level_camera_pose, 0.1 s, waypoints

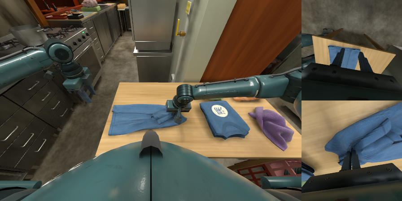R 132 479 324, 0 97 23, -100 0 1, 4. L -284 345 329, 3 100 0, 0 0 100, 43. Base. Head 0 49. Camera 1306, 0 75 66, 100 0 0
R533620331500597523400500501004 L429586332503600500500500600043 B500500500 E500500

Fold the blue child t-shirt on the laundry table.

R537620331500597522400500501000 L432586332501600500500500600043 E504499
